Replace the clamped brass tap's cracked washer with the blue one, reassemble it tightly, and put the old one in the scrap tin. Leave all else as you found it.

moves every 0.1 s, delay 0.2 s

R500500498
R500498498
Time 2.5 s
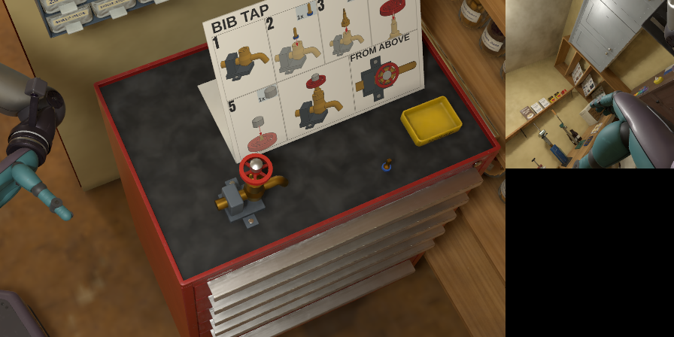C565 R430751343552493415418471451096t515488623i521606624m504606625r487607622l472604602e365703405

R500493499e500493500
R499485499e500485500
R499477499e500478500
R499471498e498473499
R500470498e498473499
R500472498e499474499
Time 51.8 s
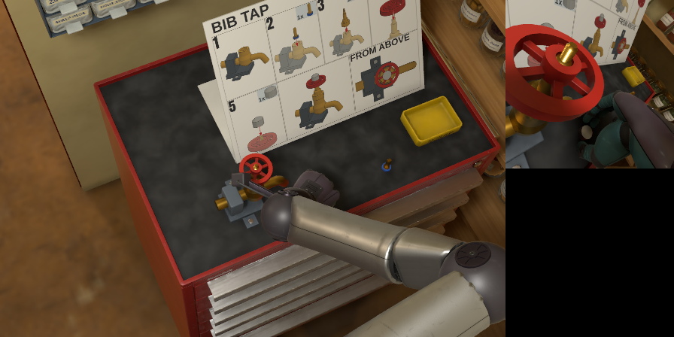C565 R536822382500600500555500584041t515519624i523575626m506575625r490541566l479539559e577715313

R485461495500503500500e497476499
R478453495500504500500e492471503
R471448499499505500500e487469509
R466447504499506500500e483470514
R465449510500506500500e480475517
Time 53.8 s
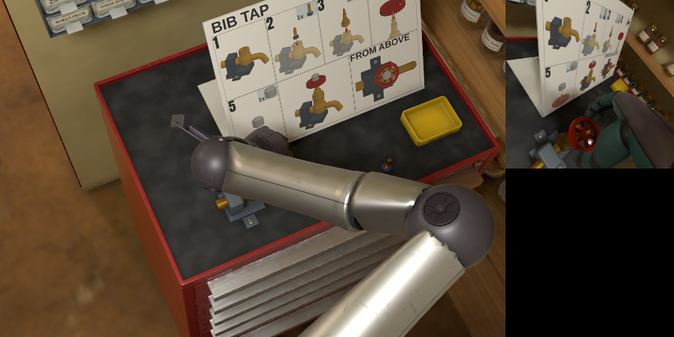C565 R513791388500600500566500575054t515511625i523579625m506579626r490541566l479539559e564699324

Rt502525496i499490498m500492497l501500497
Rt501522496m500490497r500500497
Rt501523496i499488498m500488497r500500497l501501498
Ri499488499l500500498
R500496499r500500497l500500498
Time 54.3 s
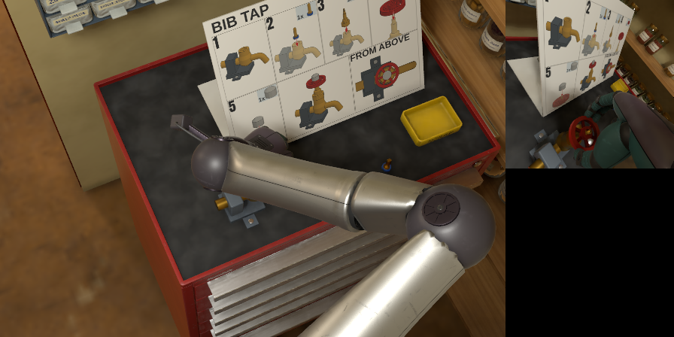C565 R513792387500600500565500576050t515514624i524579625m506579625r490541563l479539557e564699324

R500492499r500500497l500500498
R500485499e502494496
R499479499m499489498r500501497l500501498e503492494
R496476501
R491478503
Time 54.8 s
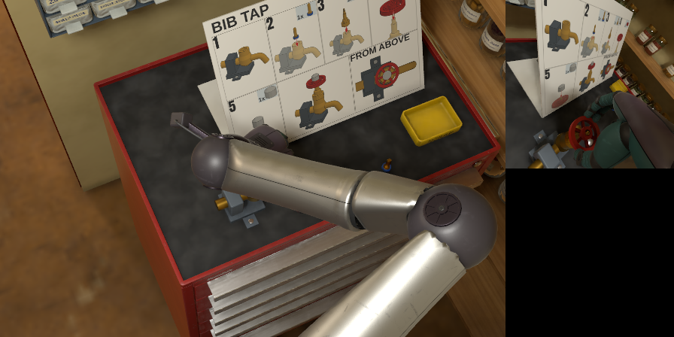C565 R513788387500600500566500576050t515514624i524578625m507579625r490541559l479540553e565697323

R481489508500501500500r499501498l500501499
R473503512500503500500
R465521517500504500500
R461536519500505500500e465532538
R460546518500505500500e461540538
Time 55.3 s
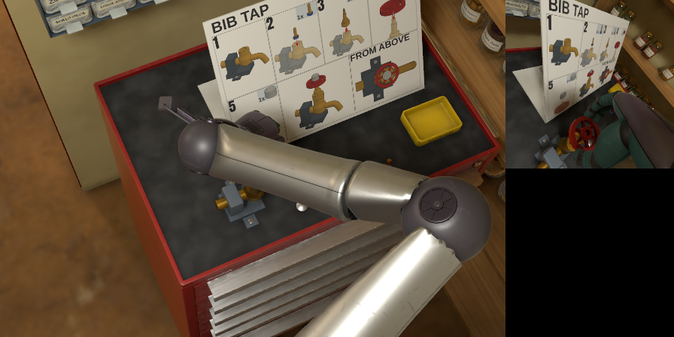C565 R506784391500600500567500574050t515514624i524578625m506579625r490542556l478542551e558697329

R462550517501505500500e459541534
R464551516501505500500e457543530
R467551516501505500500e457541525
R472548513500504500500e463539519
R478542510501503500500
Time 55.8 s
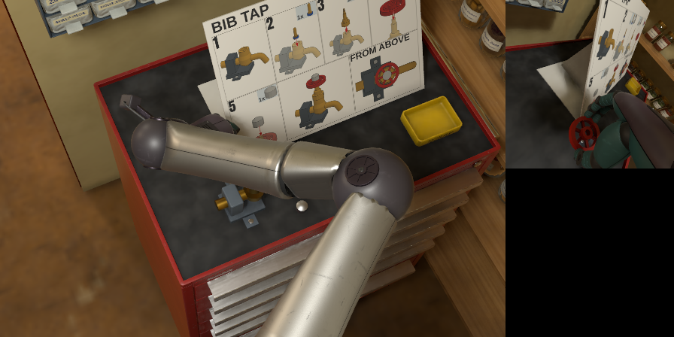C565 R489805400500600500573500569050t515514624i524578625m506579625r490542556l478542551e540715344

R486532505
R493523502501501500500
R498514501
R500507500t501517498i499492499m500492498r500501500
R500503499t500506500i500497500m500497500
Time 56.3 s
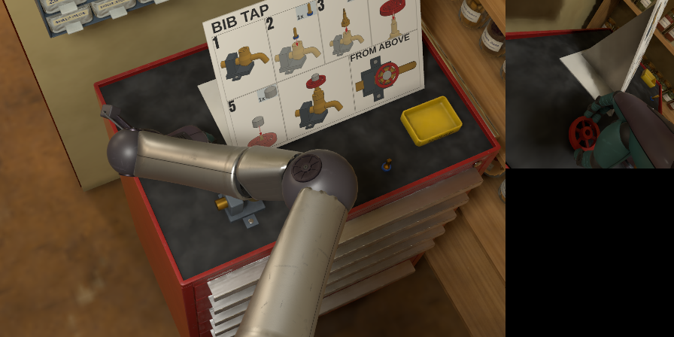C565 R481821403500600500575500566050t515514624i524578625m506579625r490542556l478542551e530725348

R500500499500499500500t500499500i500501500m500501500r500499500
Rt500497500i500503500m500503500r500499500
Rt500496500i500505500m500505500
Rt500493500i500509500m500509500r500500503l500499501
Rt500495500i500507500m500506500r500499504l501497503
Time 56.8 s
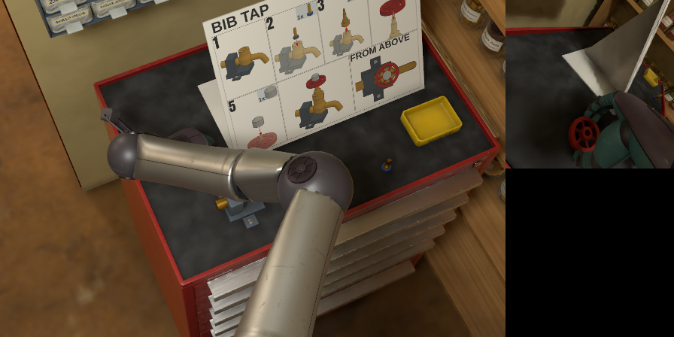C565 R481822403500600500575500566055t515511624i524580625m506581625r490542556l478542551e530726348

Rr500499507l501498505
Ri499500500l500499503
R500496499r500500504l500500502
R500491498r500500502l500500502
R501484494500503500500t500501500r500500502
